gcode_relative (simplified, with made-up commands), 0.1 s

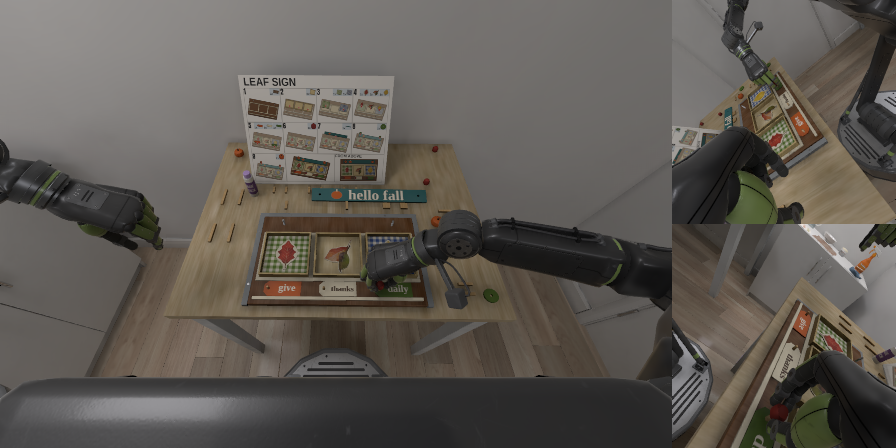R 301 -100 851, 0 0 -100, 2 100 0, 12, tips 15 32 125, 24 57 126, 7 59 125, -10 43 55, -22 42 51. L 322 354 997, 0 0 -100, 1 100 0, 18, tips 15 -23 124, 15 -70 125, 6 -43 74, -10 -40 66, -21 -39 60. Base. Head 0 56. Camera 93 1 1406, 56 0 -83, 0 -100 0

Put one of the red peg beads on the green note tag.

T1 G91 G1 X-0.1 Y-1.1 Z-1.7 A0.0 B0.0 C0.0 S0.1
